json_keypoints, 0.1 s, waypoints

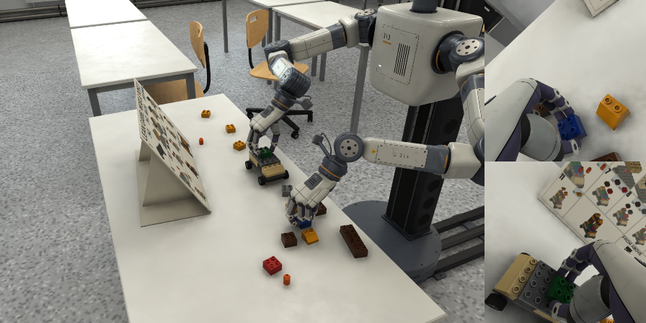R 603 17 839, 1 1 -100, 100 1 1, 32, tips 15 23 124, 24 70 125, 6 70 125, -10 43 56, -22 42 51. L 623 287 782, 0 -1 -100, -100 -2 0, 29, tips 15 -24 125, 24 -68 126, 7 -68 126, -10 -40 66, -22 -39 60. Base. Camera 1066 959 1455, -32 -78 -53, -92 39 -2
{"right": {"points": [602.1, 16.4, 959.4, 577.2, 17.2, 839.1, 629.5, 17.4, 839.7], "thumb": [15.1, 22.8, 124.1], "index": [23.7, 70.2, 125.4], "middle": [5.8, 70.1, 125.0], "ring": [-10.0, 43.2, 55.7], "little": [-21.7, 41.5, 51.2]}, "left": {"points": [623.3, 287.8, 902.2, 598.5, 286.8, 782.2, 647.5, 287.6, 782.1], "thumb": [15.1, -24.3, 124.9], "index": [23.7, -68.4, 125.8], "middle": [6.6, -68.2, 125.6], "ring": [-10.1, -40.4, 66.1], "little": [-21.6, -38.9, 60.0]}, "base": [0.0, 0.0, 0.000]}

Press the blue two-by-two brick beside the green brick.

{"right": {"points": [603.2, 16.0, 975.4, 570.9, 16.2, 855.4, 635.6, 16.4, 855.4], "thumb": [15.2, 16.0, 124.2], "index": [23.6, 77.1, 125.4], "middle": [5.7, 76.9, 125.0], "ring": [-10.0, 41.2, 59.7], "little": [-21.7, 39.5, 56.2]}, "left": {"points": [623.0, 285.8, 918.2, 606.9, 284.9, 798.2, 638.6, 285.4, 798.1], "thumb": [17.1, -50.3, 116.9], "index": [22.7, -57.4, 122.8], "middle": [5.6, -59.2, 121.6], "ring": [-10.1, -40.4, 63.1], "little": [-20.6, -38.9, 57.0]}, "base": [-0.8, 0.0, 0.000]}
